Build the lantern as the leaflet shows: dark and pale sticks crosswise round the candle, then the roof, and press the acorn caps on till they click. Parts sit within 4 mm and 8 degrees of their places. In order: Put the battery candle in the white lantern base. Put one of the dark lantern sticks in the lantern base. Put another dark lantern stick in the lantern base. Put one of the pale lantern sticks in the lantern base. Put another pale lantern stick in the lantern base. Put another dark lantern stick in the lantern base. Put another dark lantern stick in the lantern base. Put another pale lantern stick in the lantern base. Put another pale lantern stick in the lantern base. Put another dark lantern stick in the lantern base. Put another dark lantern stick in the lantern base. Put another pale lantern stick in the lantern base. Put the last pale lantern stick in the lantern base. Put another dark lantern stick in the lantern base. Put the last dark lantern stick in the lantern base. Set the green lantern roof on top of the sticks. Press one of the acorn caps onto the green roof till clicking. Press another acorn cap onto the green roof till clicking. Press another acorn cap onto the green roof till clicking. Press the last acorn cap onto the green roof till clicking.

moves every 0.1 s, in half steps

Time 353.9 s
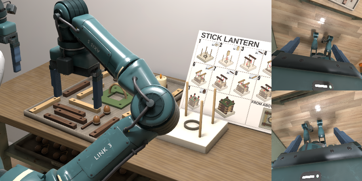C526 R464625493499600500585501448110e508606444 L405624543501600500585500448110e338604542

hold
R500496500 L500496500
R500488500e500488500 L500488500e500488500
R500478500e500476500 L500478500e500476500
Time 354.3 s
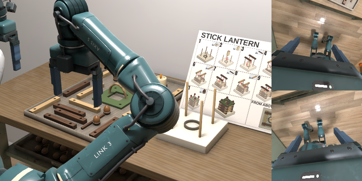C526 R464623493499600500585501448110e508605444 L405622543501600500585500448110e338603542

R500468500e502466500 L500468500e498466500
R500460500e500460500 L500460500e500460500
R500450500e498454502 L500450500e502456498
R500446500e496454502 L500446500e504454498
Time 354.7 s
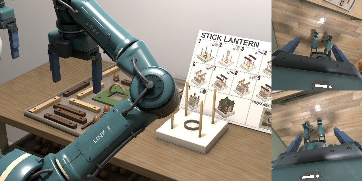C526 R464614493499600500585501448110e508596445 L405612543501600500585500448110e338594541

R500454500e498458500 L500454500e502458498
R500462500e500460500 L500462500e500460500
R500462500e500460500 L500462500e500460500
R500458500e500460500 L500458500e500460500
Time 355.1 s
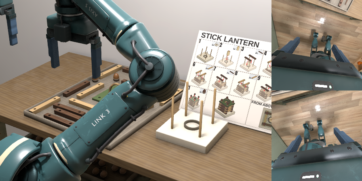C526 R464605493499600500585501448110e507587445 L405603543501600500585500448110e338585541

R500460500e500460500 L500460500e500460500
R500460500e500460500 L500460500e500460500
R500462500e500460500 L500462500e500460500
R500460500e500460500 L500460500e500460500
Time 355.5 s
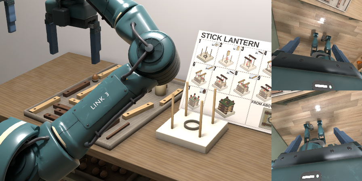C526 R464596493499600500585501448110e507579445 L405594543501600500585500448110e339577541

R500462500e502460500 L500462500e500460502
R500460500e500458500 L500458500e500458500
R500460500e500458500 L500458500e500458500
R500458500e500460500 L500460500e500460500
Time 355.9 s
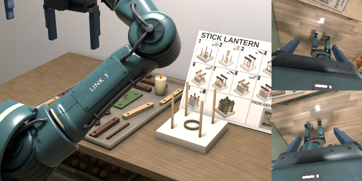C526 R464587493499600500585501448110e508570445 L405585543501600500585500448110e339568541

R500460500e500460500 L500460500e500460500
R500460500e500460500 L500460500e500460500
R500460500e500460500 L500460500e500460500
R500464500e502462500 L500464500e498462502
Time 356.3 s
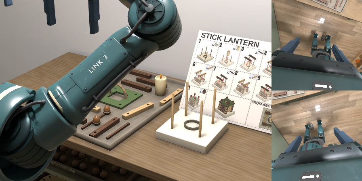C526 R464579493499600500585501448110e507561445 L405578543501600500585500448110e339559541

R500474500e504464498 L500474500e496464504
R500484500e504478498 L500486500e496478502
R500494500
hold
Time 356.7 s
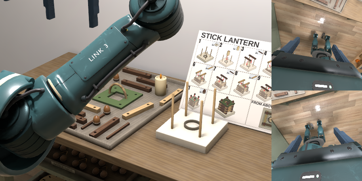C526 R464576493499600500585501448110e508556444 L405574543501600500585500448110e338554542

hold
hold
hold
B502500495
B507501486
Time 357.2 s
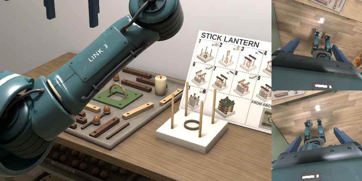C526 R464576493499600500585501447110e508556444 L405574543501600500585500448110e338554542

B514502474
B520502463
B525503452
B530503443
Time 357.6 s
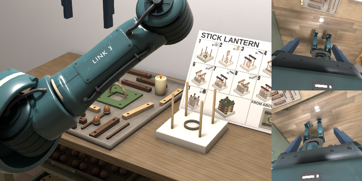C526 R474576492500600500578501437110e512556439 L423574549501600500578500437110e353554554

B534503435
B537503430
B539503425
B541503421
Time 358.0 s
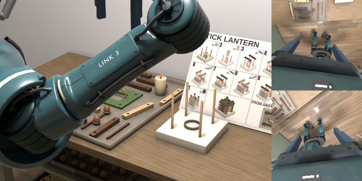C526 R491576488500600500562501422110e516556428 L453574555501600500562500422110e385554574

B541503421
B540503423
B539503425
B536503430
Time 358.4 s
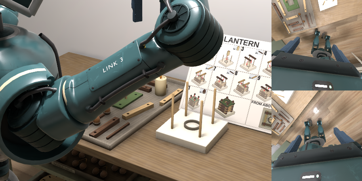C526 R509576479500600501543501410110e519556415 L487574553500600500543500410110e425554587

B532503439
B528503446
B523502455
B517502466
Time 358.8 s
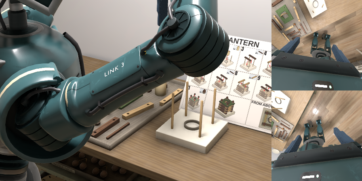C526 R519576471500600501528501404110e519556406 L508574548500600500529500404110e455554591

B511501478
B505501490
hold
hold
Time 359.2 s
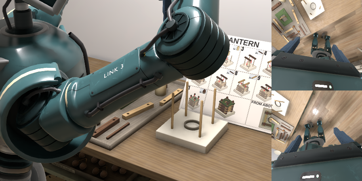C526 R520576470500600501526501403110e519556404 L512574546500600500526500403110e462554591

hold
hold
R505500476e489498477 L523504515500496500460e496492496
R508500451e477498451 L541510533500492500460e495488491
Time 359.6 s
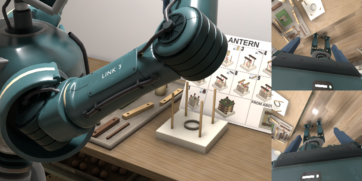C526 R520576466500600500526501403110e518556402 L515575549500600500528499404103e462553591

R510500431e467500436 L546526553500488500460e498504504
R513500423e457500431 L545546569500486500464e500524520
R513498421e449498432 L535564580500486500500e494536532
R513498421e445498435 L523570581500486500500
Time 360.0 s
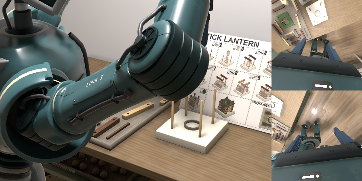C526 R523576450500600501526501403110e509556387 L523585564500600499537499407067e461557594

R511498419e442498441 L514572576502484500500
R511498419e442498447 L510574576502484500500
R510500433e448498460 L506574575500486498500
R508500449e459496471 L503576577500486498500
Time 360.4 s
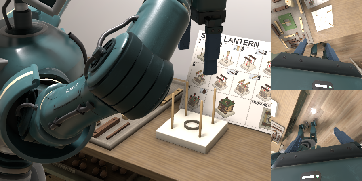C526 R525576434499600502526502404110e497556376 L525601580501600499548499412063e457566602

R503498472e477496487 L500576574500484500500
L500576574502484500500
L498578576502486500500
L498576574500486500500
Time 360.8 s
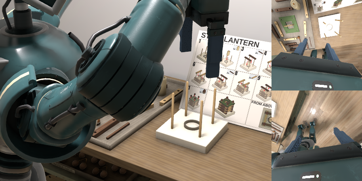C526 R525576432500600501526501404110e494556374 L525618596500600500557500418063e452575608

L496578576500484500500
L496576574500484500500
L496574574500486500500
L496574576502486500500e493524507
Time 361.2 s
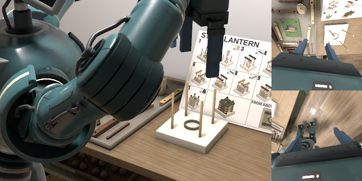C526 R525576432500600501526501404110e494556374 L524635612500600499566500425063e450583611

L494574576502484500500e495520506
L494572576500484500500
L493574578500486500500
R502502500 L495572580502486500500
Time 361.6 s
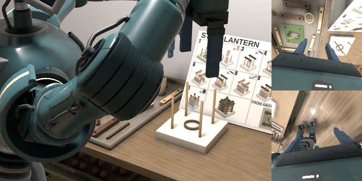C526 R525576432500600501526501404110e494556374 L523651629499600499574500433063e450588612

L499568582502484498500
L501562579500486498500
L501548566500488500500
L502532551502492500500
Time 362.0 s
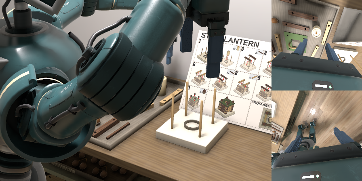C526 R525576432500600501526501404110e494556374 L523663645499600499581500441063e457595610

L503516527
hold
hold
hold
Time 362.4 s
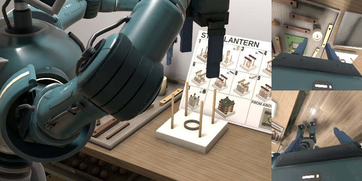C526 R525576432500600501526501404110e494556374 L523664647500600500581500441063e460597609

L502522500
L504546500
L504560498e515522494
L502560498e515524494
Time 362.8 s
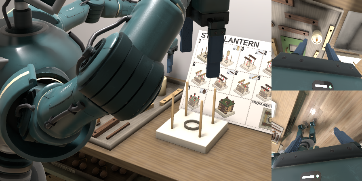C526 R525576432500600501526501404110e494556374 L524673647500600500581500441063e462600609

L502554498e513522491
L500546500
L500540500
L500536500
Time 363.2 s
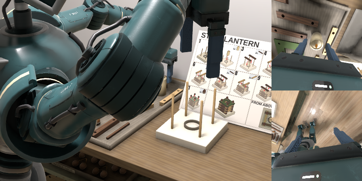C526 R525576432500600501526501404110e494556374 L524684647500600500581500441063e465605607

L500520500
hold
hold
L500500500500498500460
L502500500500498500460
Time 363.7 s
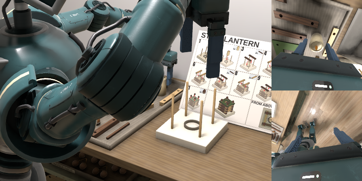C526 R525576432500600501526501404110e494556374 L524685647500600500581500442058e465607607

L502500498498500500460
L500500500500502500460
L498500500500500500490
L498500500500500500490
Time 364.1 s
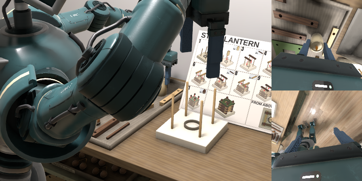C526 R525576432500600501526501404110e494556374 L524685647500600500581500441044e465607607

L500500500500500500490
hold
hold
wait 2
L500474500
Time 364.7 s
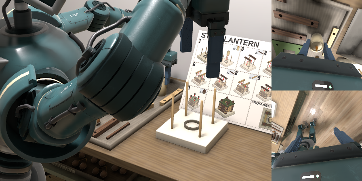C526 R525576432500600501526501404110e494556374 L524685647500600500581500442044e465607607

L500446500
L502422496500502500500
L503410488500506500500
L509404477500510500500e479448508
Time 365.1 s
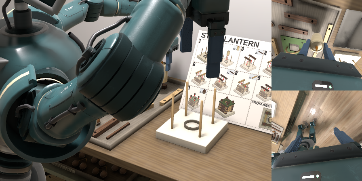C526 R525576432500600501526501404110e494556374 L525668645500600500579500439044e461599609

L512404463498512500500e481448504
L518408448498514500500
L521418438500516500500
L526428426500516500500
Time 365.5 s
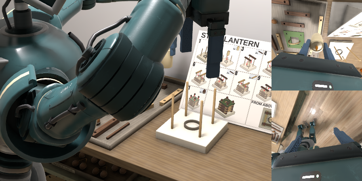C526 R525576432500600501526501404110e494556374 L529649633501600500572500431044e457589610

L527442417500516502500
L533452407500516500500e513472489
L533464403498516500500e520472486
L533476401498516500500
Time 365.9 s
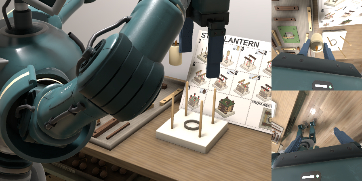C526 R525576432500600501526501404110e494556374 L535639613500600500563500423044e459583608

L536484397500516500500
L536492397500516500500
L534500397498516500500e539488476
L534506397498516500500e546488471
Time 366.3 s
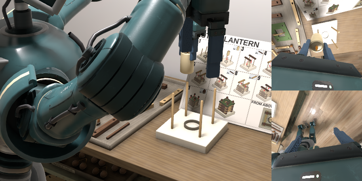C526 R525576432500600501526501404110e494556374 L542638594500600500555500416044e467581603

L533510403500514500500e546494469
L527510419500512500500e539498472
L518508444500508500500
L509504471
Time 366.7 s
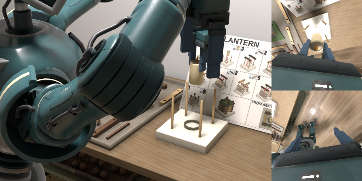C526 R525576432500600501526501404110e494556374 L547640576500600500547500412044e475580597

L503502490
hold
hold
hold
L496528498
